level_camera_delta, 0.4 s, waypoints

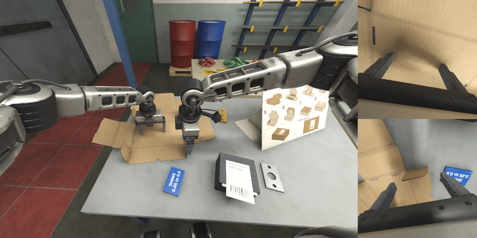R 29 378 282, -4 100 2, 9 3 -100, 100. L -131 460 394, 0 100 0, 99 0 12, 104. Base. Head -8 44. Camera 475, 0 69 72, 100 0 0

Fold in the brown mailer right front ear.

R499559519488498499500 L500508500500500500501 E500500
